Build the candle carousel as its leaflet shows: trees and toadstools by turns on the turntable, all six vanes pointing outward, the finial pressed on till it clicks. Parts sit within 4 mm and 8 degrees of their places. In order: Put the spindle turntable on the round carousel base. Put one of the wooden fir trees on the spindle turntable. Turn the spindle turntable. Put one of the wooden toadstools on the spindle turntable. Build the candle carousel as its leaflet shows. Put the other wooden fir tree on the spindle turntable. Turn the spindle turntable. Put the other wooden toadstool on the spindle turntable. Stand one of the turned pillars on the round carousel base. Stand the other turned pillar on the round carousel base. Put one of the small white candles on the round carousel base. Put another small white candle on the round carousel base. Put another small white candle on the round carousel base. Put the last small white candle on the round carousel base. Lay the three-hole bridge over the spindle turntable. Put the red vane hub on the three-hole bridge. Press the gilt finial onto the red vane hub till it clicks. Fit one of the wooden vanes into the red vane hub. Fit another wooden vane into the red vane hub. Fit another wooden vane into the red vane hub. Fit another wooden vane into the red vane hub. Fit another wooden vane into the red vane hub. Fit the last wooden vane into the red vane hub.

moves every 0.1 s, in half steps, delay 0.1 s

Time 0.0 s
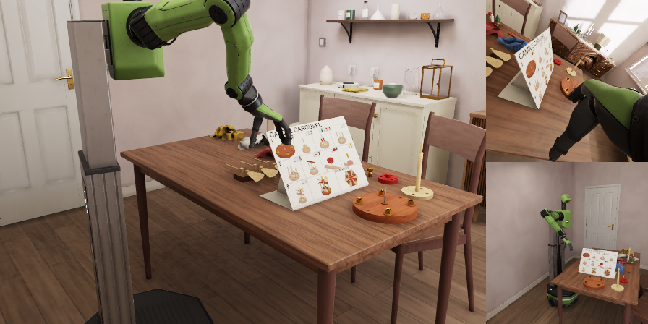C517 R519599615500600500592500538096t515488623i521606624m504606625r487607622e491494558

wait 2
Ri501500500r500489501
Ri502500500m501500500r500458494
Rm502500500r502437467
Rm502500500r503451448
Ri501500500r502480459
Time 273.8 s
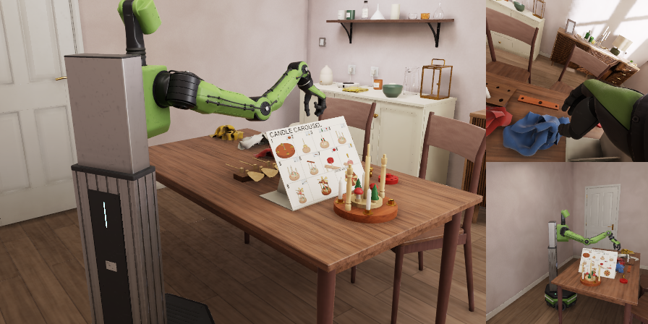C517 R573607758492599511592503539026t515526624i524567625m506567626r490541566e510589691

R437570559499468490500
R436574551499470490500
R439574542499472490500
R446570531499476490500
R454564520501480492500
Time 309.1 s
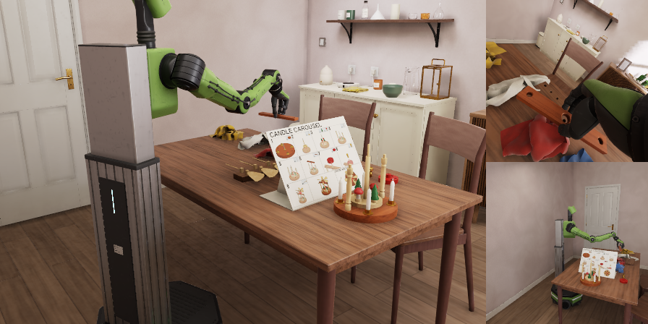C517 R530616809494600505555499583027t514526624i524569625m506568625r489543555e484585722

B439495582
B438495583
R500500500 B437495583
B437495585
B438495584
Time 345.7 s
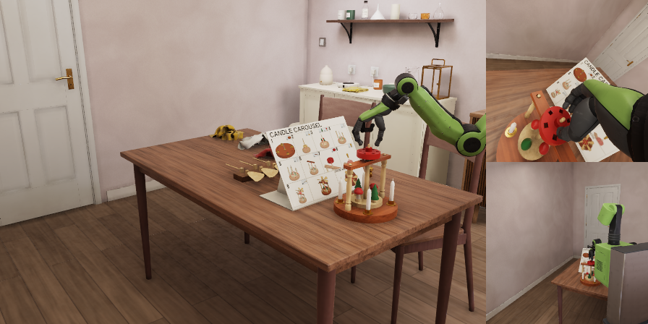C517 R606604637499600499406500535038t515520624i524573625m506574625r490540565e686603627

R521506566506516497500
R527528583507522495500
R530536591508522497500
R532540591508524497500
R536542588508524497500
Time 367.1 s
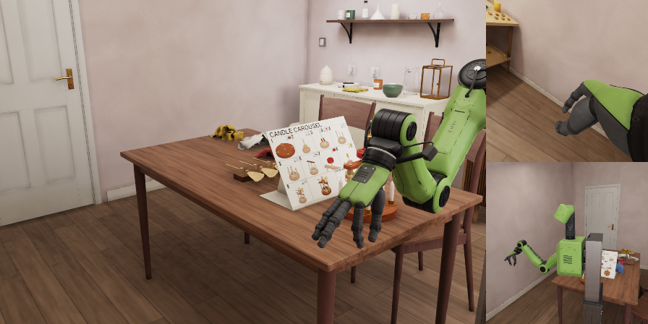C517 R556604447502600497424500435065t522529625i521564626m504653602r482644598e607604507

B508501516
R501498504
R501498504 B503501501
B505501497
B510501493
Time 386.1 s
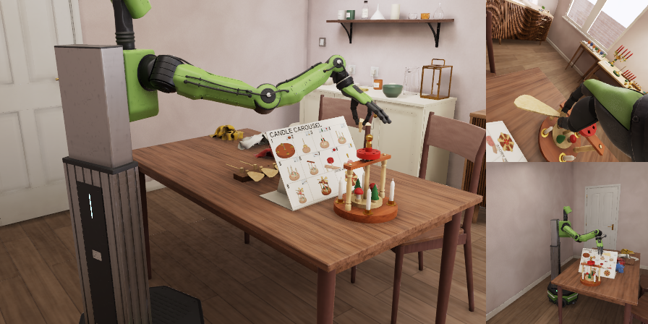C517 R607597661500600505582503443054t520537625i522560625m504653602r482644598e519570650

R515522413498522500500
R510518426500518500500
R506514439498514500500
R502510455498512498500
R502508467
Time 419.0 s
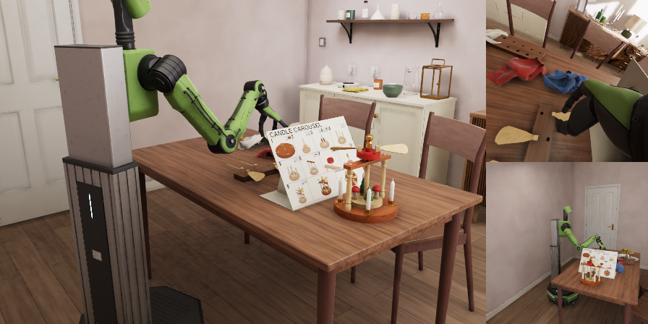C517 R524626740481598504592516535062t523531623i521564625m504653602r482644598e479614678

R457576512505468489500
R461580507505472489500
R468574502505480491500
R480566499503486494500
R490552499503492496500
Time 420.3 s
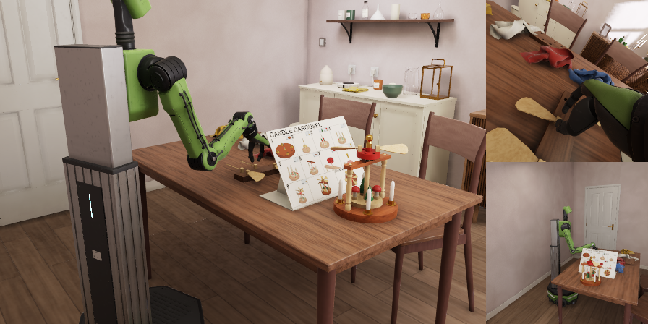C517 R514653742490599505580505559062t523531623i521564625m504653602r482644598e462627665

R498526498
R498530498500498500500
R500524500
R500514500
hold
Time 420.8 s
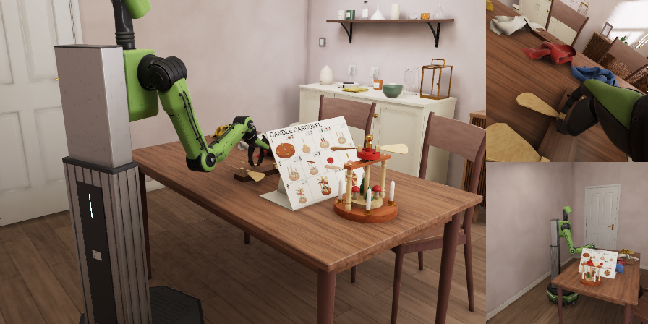C517 R514658741490599505580505560062t523531623i521564625m504653602r482644598e460627664

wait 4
R500498500
hold
hold
hold
Rt500497501i500492498
Rt500508499
Rt500509499i500492497
Ri500492497
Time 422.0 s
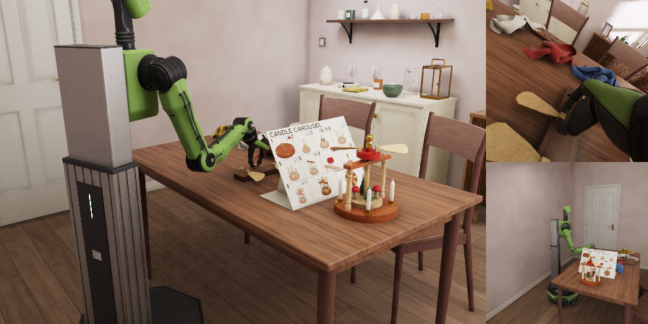C517 R514658742490599505580505560059t523531624i521559624m504653602r482644598e460627664

Rt500510498i500492497
Rt500513497i500492497
Rt500515496
Rt500515496
Rt499515495
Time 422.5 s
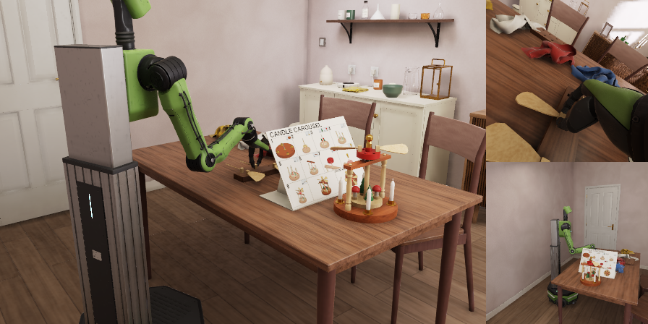C517 R514658741490599505580505560054t523536624i523559624m504653602r482644598e460627664

Rt498513496
hold
hold
R502490502
R502478502
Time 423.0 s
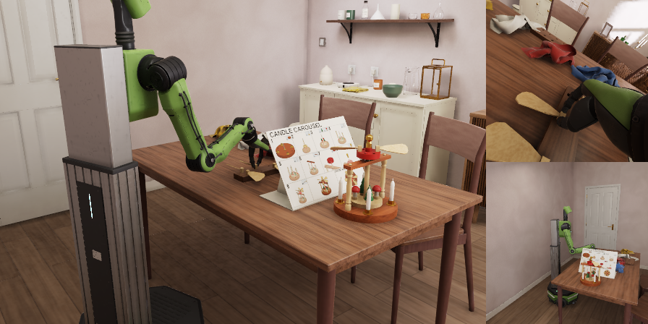C517 R514658741490599505580505560054t522538624i523560624m504653602r482644598e460627664

R502468502
R500470500500500500500
R500478500
hold
R500500500
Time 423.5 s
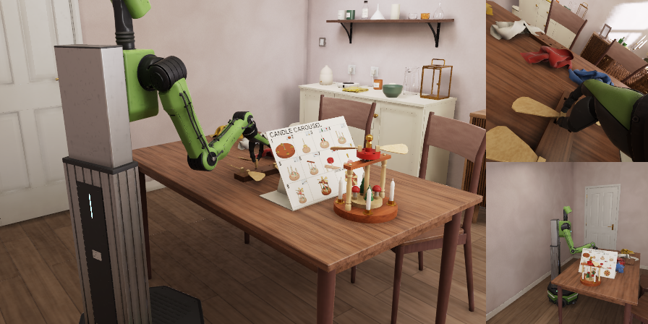C517 R514652742491599505580504560053t520538624i523560625m504653602r482644598e462627665

hold
hold
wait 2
R510488503500502500500
R525472505500506500500
R541458507500512500500
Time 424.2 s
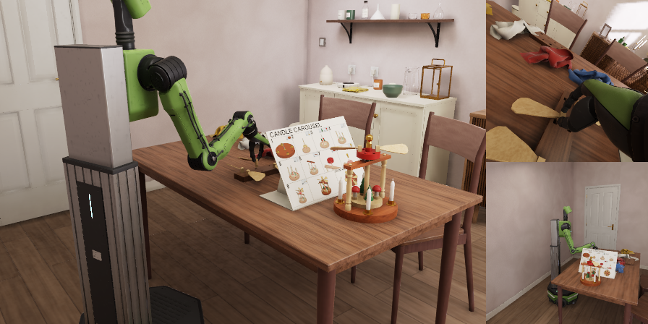C517 R515650742491599505581504559053t520538624i523560625m504653602r482644598e464625667

R549450506500514500500
R559438504498518500500
R569430501498520500500
R572424496500522500500
R572422492500522498500
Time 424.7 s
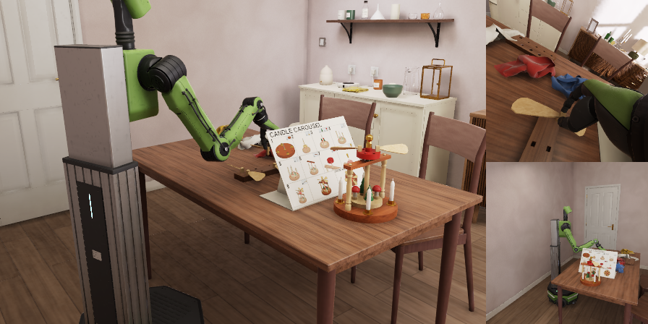C517 R529637743491599505588505547053t520538624i523560625m504653602r482644598e475619673

R573418484500524498500
R572420480500524500500
R569420475498524500500
R568422469498524500500
R567424461500524498500
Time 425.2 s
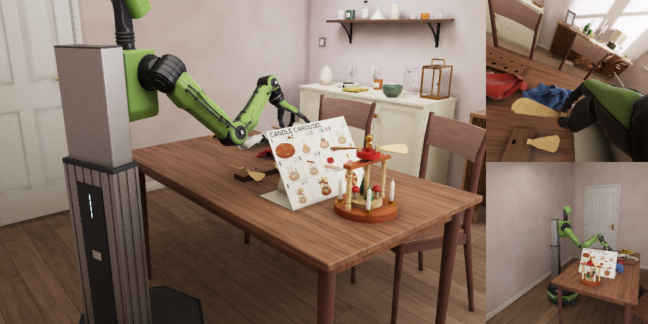C517 R549613739493600507597505525053t520538624i523560625m504653602r482644598e494602679

R569428456500524498500
R570432450500524500500
R569438444498524500500
R568446436498524500500
R567454430500524498500
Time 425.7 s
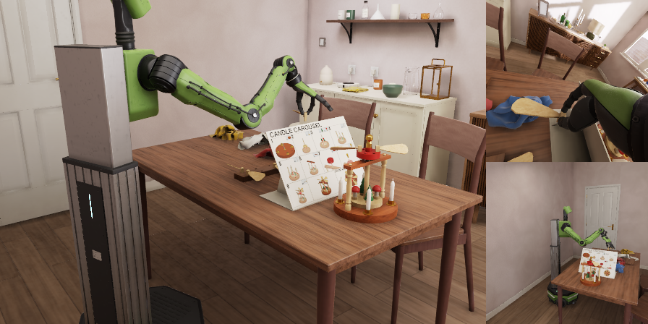C517 R566597729494600508600505505053t520538624i523560625m504653602r482644598e504590678

R569466424500524498500
R568476420500526500500
R566486417500526500500
R563496413498526498500
R559506409498526498500
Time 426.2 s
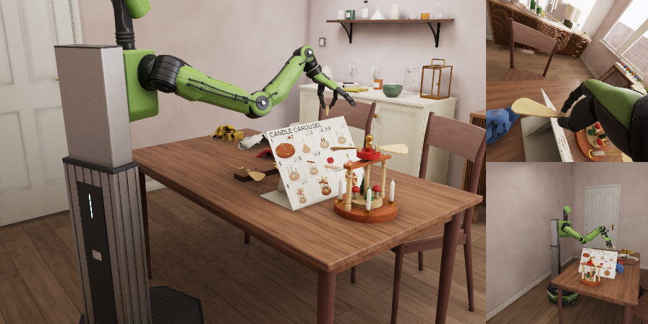C517 R587588707496600509598506479053t520538624i523560625m504653602r482644598e514577668

R552512408498526498500
R548518407498526500500
R544522405500528500500
R540522404500528498500
R535524400498528498500
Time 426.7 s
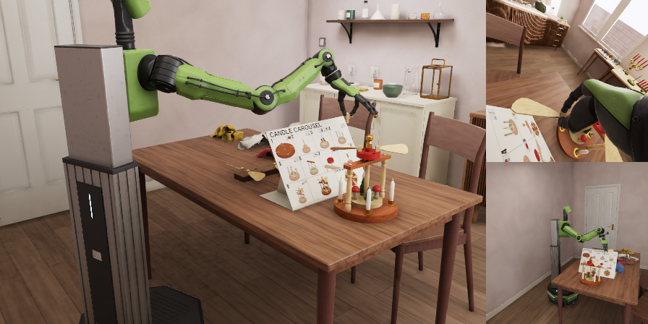C517 R601593682498600509589506456053t520538624i523560625m504653602r482644598e518572657

R529526399498526500500
R525526400498528500500
R520522405498526498500
R512520410498524500500
R508516420498522500500
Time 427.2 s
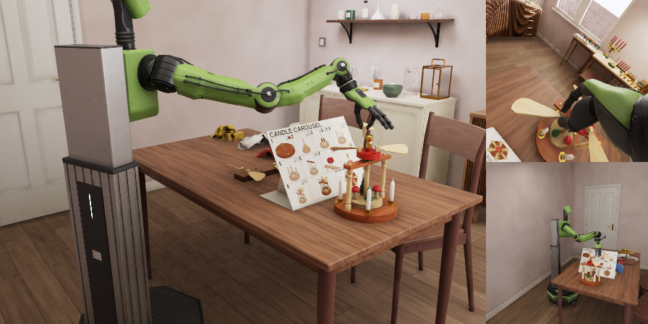C517 R608599658500600508578505437053t520538624i523560625m504653602r482644598e520569649

R505512435500518500500
R502510451498512500500
R499506466498508500500
R500504482
hold
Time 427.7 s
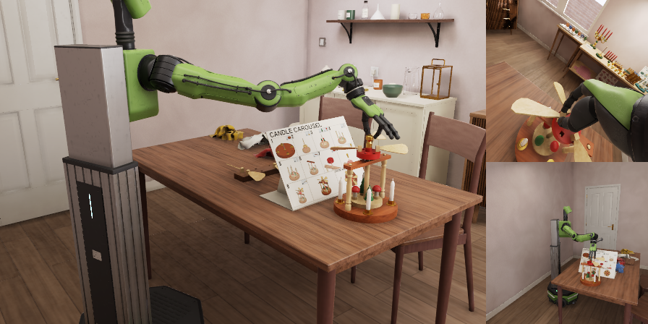C517 R610602641500600507567505426053t520538624i523560625m504653602r482644598e520567643

hold
hold
hold
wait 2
R500502500498500498500
R500506502497500496500
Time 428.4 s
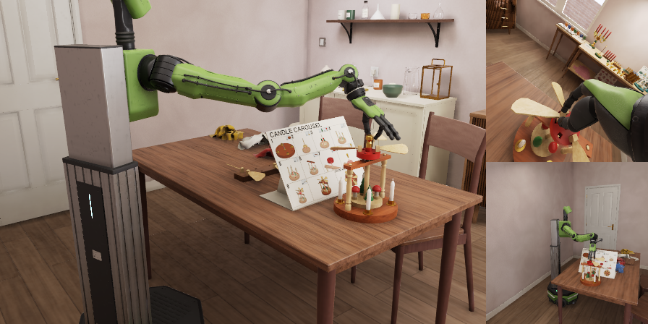C517 R610602641501600507567505426053t520538624i523560625m504653602r482644598e520567643

R500508502497500496500
R498508502498500498500
R498508500
R500508500
R500508500
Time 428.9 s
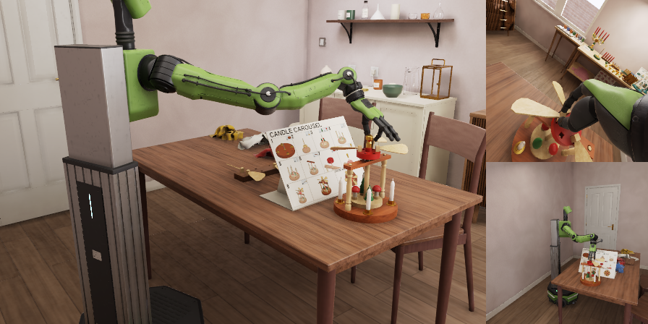C517 R610604642502600505567502426053t520538624i523560625m504653602r482644598e519569642

R500506500502504498500
R499504496503512496500
R499502494505516493500
R499500494507518493500
R499500496507518495500
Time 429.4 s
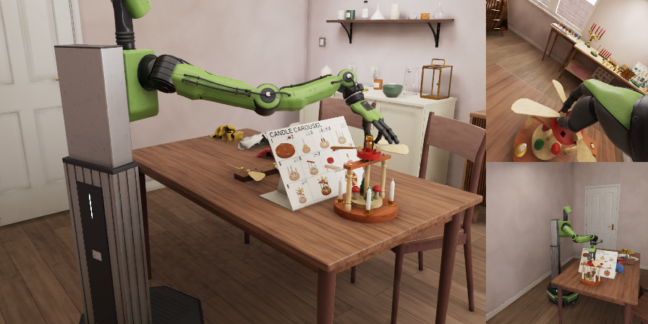C517 R610606641506600507562502422053t520538624i523560625m504653602r482644598e519570642

R499500496507518495500
R499500496505516493500
R499500494505516493500
R497504496503514494500
R498508498
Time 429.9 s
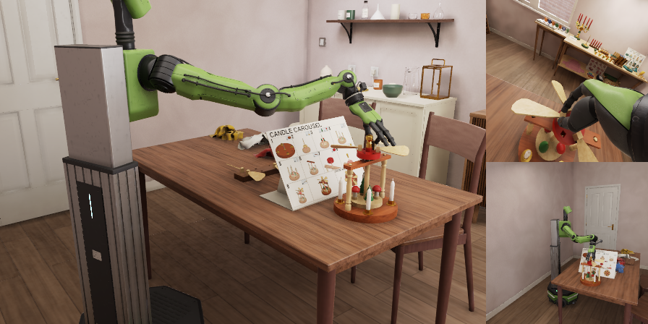C517 R610606640513599511549504413053t520538624i523560625m504653602r482644598e519570642

R500512500
R500510500
R500510500
R498510500
R498510500500500502500
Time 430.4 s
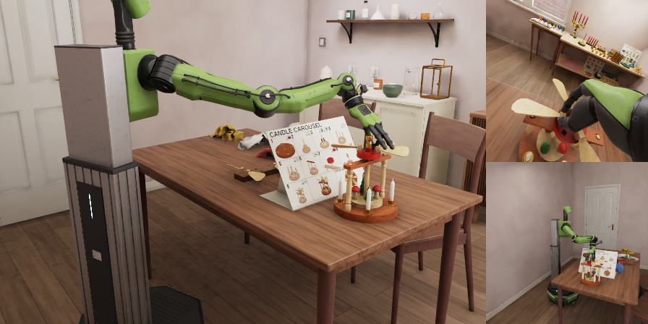C517 R610609640514598511546503411053t520538624i523560625m504653602r482644598e519571642

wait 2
R500504502500500500500
hold
R500502500t505493499i500504500
Rt508494499
Rt508495498i500504500
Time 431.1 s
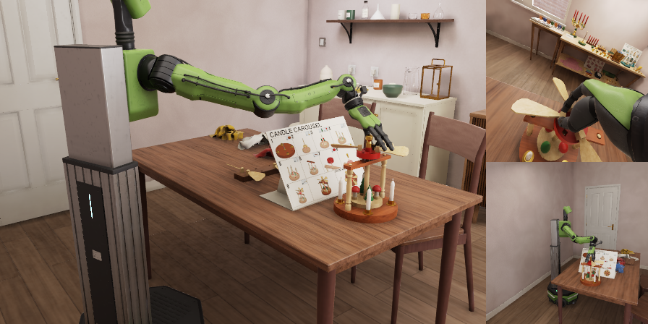C517 R610610640514598512546504411055t521537624i523561624m504653602r482644598e519571642

Rt502493500i500504500
Rt497496501i500501500
Rt495498501
Rt496501501i500499500
R500500500i499499500
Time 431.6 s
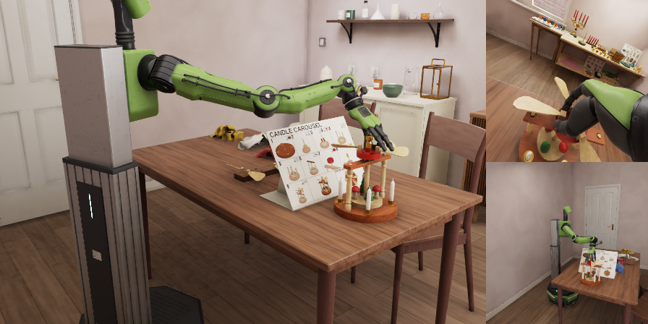C517 R610610640514598512546504411065t525529624i523565624m504653602r482644598e519571642

Ri499499501
Rt500502500i499498501
Rt500501499
Ri499498500
Ri498498500
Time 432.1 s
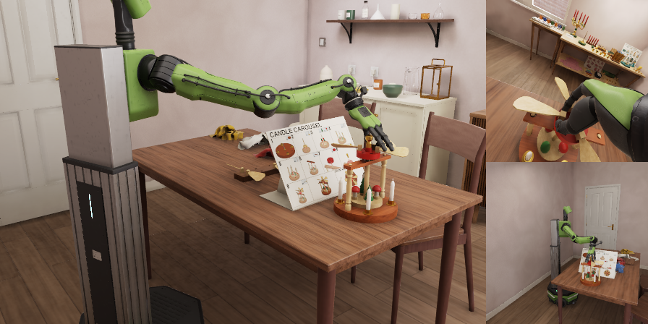C517 R610610640514598512546504411062t523531624i522564626m504653602r482644598e519571642

Rt500501499i498499499
Rt500501500i499501499
Ri501503500
Rt500500501i502503500
Rt500499501i502503501
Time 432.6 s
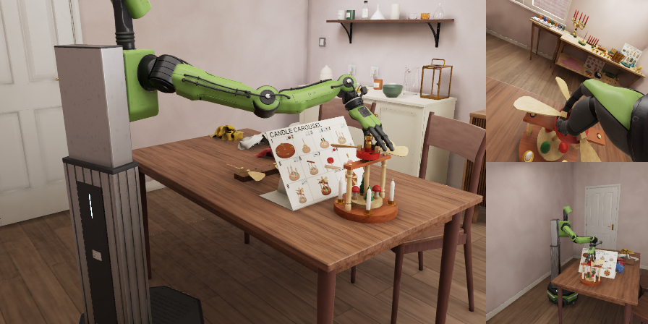C517 R610610640514598512546504411061t523532623i520564625m504653602r482644598e519571642

Ri502500500
R500498500i500499500
R500488500i499498500
R498476502
R499464508502498500500i499499500
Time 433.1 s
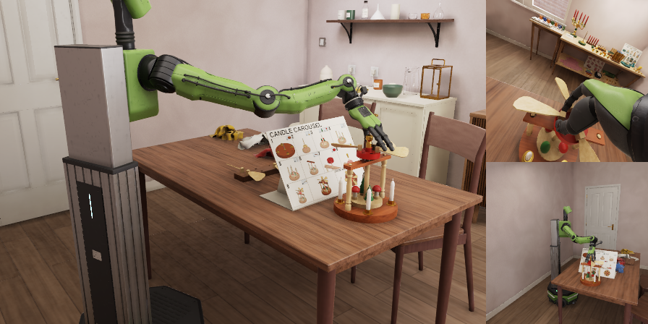C517 R610609640514598512546504411063t523531624i522565625m504653602r482644598e519571642

R498460518502496500500
R496470545502490500500
R494482573504482501500
R492490592504478503500
R491490600504474503500
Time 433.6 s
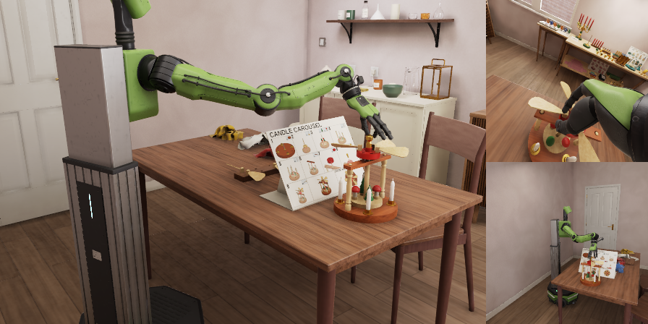C517 R609601649513598515553506415063t523531624i521564625m504653602r482644598e519570644

R487490603504472503500
R485488603504472501500
R483488601504472499500
R481486601504470499500
R477486602502468498500
